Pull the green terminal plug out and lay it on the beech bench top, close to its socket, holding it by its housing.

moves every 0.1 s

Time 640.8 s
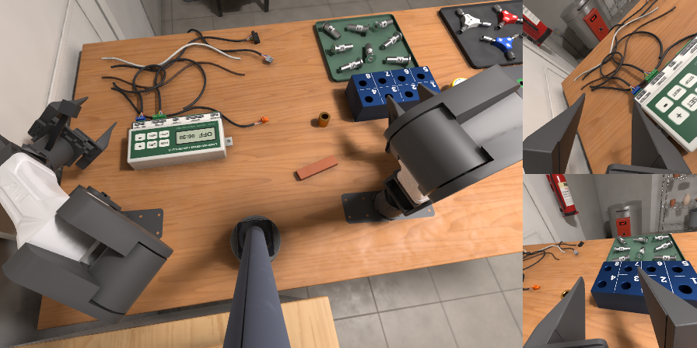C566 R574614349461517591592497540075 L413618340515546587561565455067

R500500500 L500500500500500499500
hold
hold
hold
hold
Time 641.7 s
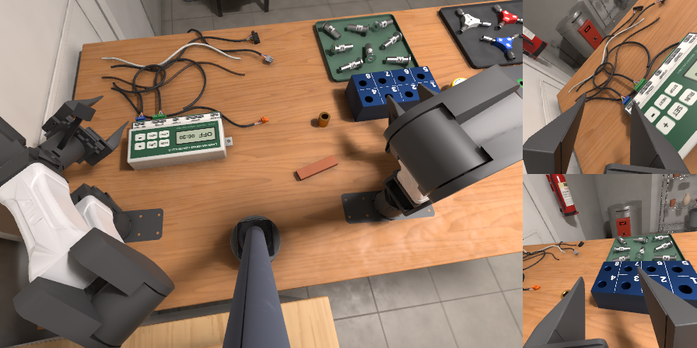C566 R574614349461517591592497540075 L422618340523544587555568451064

L538498500503515514500
L529498499501514518497
L520498499499512520500
L513493499498511522500
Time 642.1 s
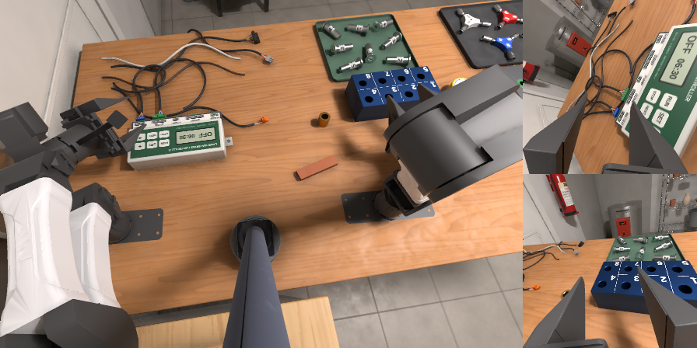C566 R574614349461517591592497540075 L432618339528549583532576444061

L508492500498510523500
L504494501496510523496
L502497501495510523500
L500498501494511522500
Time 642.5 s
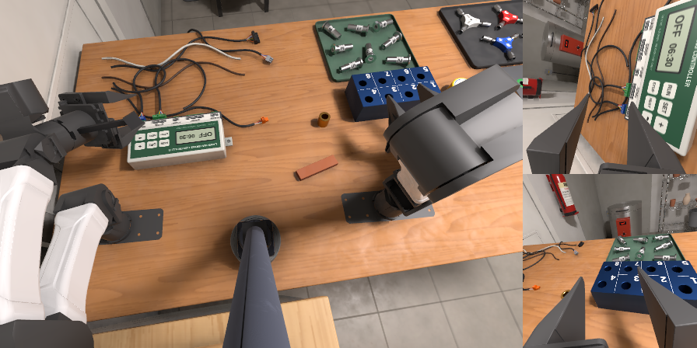C566 R574614349461517591592497540075 L433616340522559578505579439057

L498499502494511522500
L497500503493512522497
L496501504493512521500
L496501504493513521500
